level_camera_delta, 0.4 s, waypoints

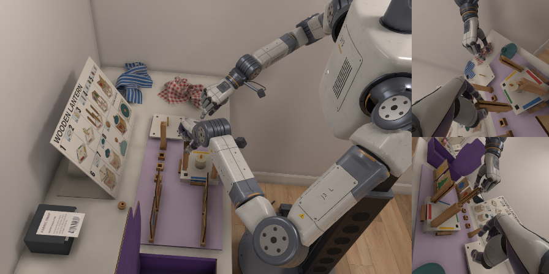R 75 851 928, -40 92 -5, -63 -31 -71, 20, tips 15 23 124, 15 70 125, 6 44 74, -10 40 66, -22 39 59. L 9 818 739, -38 93 3, 5 5 -100, 3, tips 15 -33 124, 16 -59 125, 7 -44 68, -10 -40 61, -20 -38 55. Base. Camera 997, 6 72 69, 100 -8 0

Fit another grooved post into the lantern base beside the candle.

R500500500500500500501t500500500i500500500m500500500r500500500l500500500 L504521500501510499497t504470487i506530485m500500500r500500500l501500500 B500500500
